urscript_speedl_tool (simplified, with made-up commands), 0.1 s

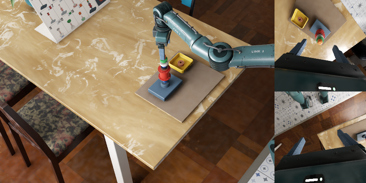R 507 1209 1313, 0 100 0, -79 0 -61, 110. L -3 1300 1269, 0 100 0, -25 0 -97, 89. Camera 1573, -7 78 63, 100 9 0

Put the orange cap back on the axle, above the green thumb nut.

right: speedl(in_tool([0.000, 0.000, 0.000, 0.00, 0.00, 0.00]), a=5)
right: rq_move(0)
left: speedl(in_tool([0.090, -0.005, -0.140, 0.00, 0.00, 0.00]), a=5)
left: rq_move(0)
